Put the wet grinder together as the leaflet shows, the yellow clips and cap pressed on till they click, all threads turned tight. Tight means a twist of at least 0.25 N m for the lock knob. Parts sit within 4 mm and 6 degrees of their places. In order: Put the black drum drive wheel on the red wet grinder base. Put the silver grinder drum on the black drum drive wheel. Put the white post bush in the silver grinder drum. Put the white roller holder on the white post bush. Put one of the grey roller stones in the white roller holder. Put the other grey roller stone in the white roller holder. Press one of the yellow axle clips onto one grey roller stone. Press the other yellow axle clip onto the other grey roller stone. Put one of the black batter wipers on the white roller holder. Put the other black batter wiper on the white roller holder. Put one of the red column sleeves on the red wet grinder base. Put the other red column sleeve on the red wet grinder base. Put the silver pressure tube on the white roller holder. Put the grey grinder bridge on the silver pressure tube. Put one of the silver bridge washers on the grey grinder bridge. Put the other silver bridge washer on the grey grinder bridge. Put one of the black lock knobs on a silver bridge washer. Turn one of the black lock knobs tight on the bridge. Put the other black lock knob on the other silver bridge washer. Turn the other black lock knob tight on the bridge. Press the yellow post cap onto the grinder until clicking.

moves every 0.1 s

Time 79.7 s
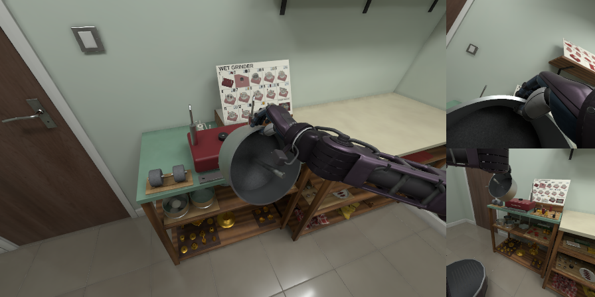C541 R521562344452564560492428569000t509529603i519538602m504543602r490545601l477547591e605562274 E498540

R501484498
R500488497
R500492497
hold
hold
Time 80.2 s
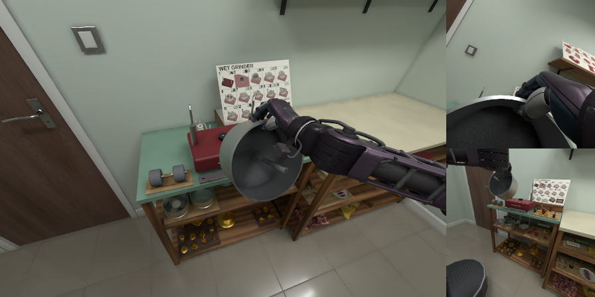C541 R521560345452563560492428569000t509529603i519538602m504543602r490545601l477547591e605561274 E498540

hold
R499495496
R498495495
hold
R498495495
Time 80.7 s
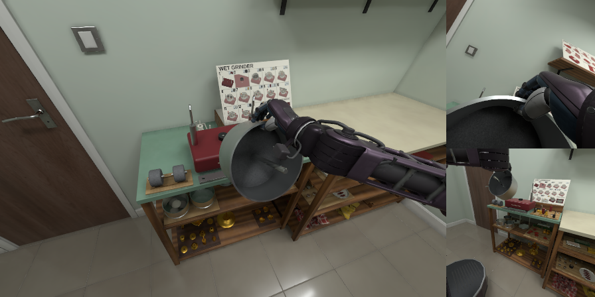C541 R521560344452563560492428569000t509529603i519538602m504543602r490545601l477547591e605561274 E498540

hold
hold
hold
R500495497 B501500500
B507502500
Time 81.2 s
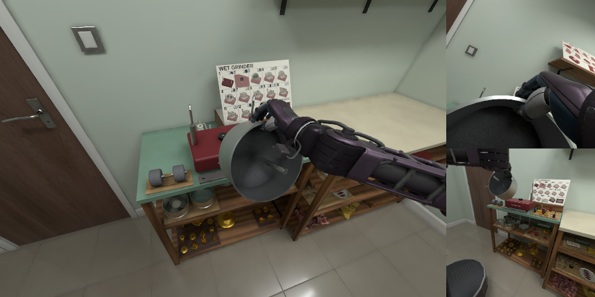C541 R521560344452563560492428569000t509529603i519538602m504543602r490545601l477547591e605561274 E498540

B518505500
B530509500
Ri498492496 B540511500
B548514500
Ri499492495 B556516500
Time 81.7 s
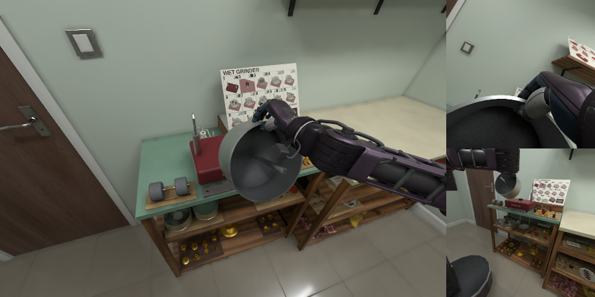C541 R521559344452563560492428569000t508529603i515539602m504543602r490545601l477547591e604561275 E498540

Ri501491495 B560517500
B562517500
B564518500
B562517500
B558516500
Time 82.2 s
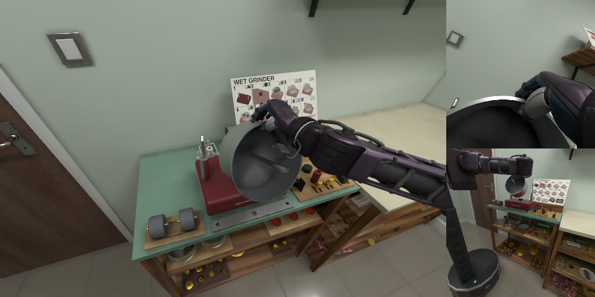C541 R521560344452564560492428569000t509529603i519538602m504543602r490545601l477547591e606561270 E498540

Ri497493496 B552515500
B544513500
B535510500
Ri496494497 B524507500
B513503500
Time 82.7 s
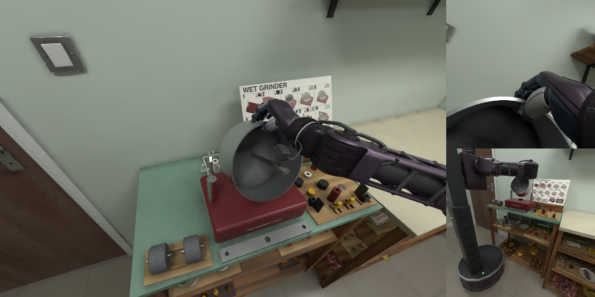C541 R521560343452563560492428569000t508529603i519539602m504544602r490546601l477547591e605561272 E498540

Ri497493496
Ri498491494
hold
Ri498492495
hold
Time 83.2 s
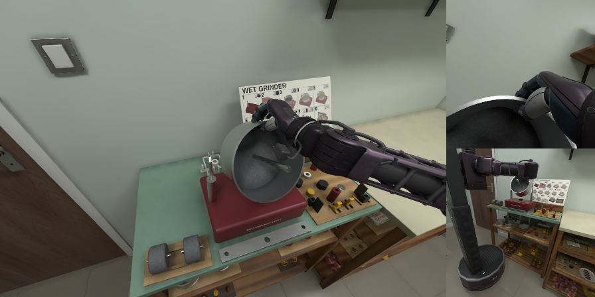C541 R521560344452563560492428569000t508529603i519538601m504543602r490546601l477547591e605561274 E498540

hold
hold
hold
R500495497499500499500
R500496499497501498500
